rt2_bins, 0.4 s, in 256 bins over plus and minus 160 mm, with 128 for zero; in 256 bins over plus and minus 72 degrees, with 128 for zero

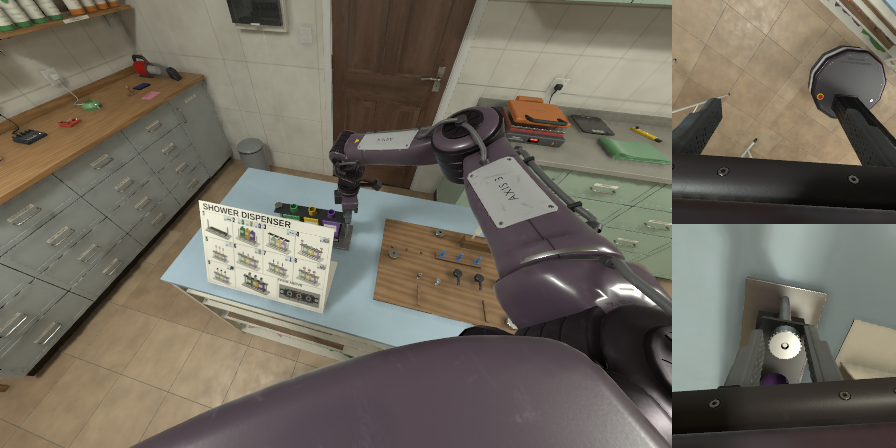R 606 -214 140, 0 -1 -100, -98 21 0, 35. L 326 485 457, 0 0 -100, 0 -100 0, 110. Base. Head -17 52. Camera 128 -21 750, 59 -19 -79, -30 -95 0

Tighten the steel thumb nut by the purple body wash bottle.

0 128 128 128 128 128 160 255 128 128 128 128 128 128 0 128 128 128 128 128
